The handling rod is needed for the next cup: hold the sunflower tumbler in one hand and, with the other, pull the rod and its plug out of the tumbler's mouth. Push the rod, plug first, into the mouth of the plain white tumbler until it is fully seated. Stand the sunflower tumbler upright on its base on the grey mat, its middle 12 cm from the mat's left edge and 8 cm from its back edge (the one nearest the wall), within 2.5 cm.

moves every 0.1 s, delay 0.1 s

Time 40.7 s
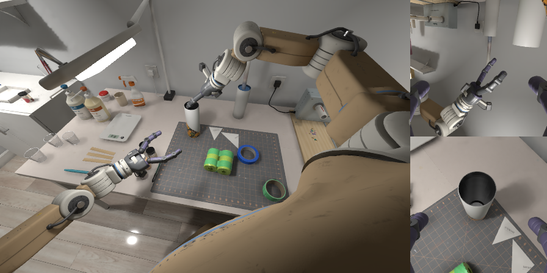C550 R498597382462581544576500565116t500433646i500566646e576537341 L467608333573503568432510573115t500566646i500434647e403581233

hold
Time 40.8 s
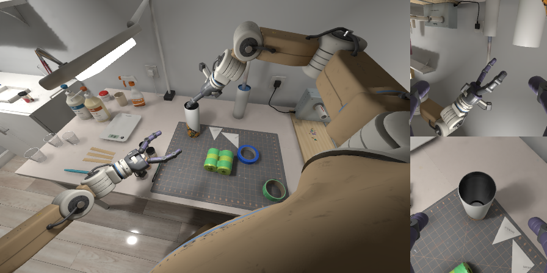C550 R498597382462581544576500565116t500433646i500566646e576537341 L467608333573503568432510573115t500566646i500434647e403581233

done
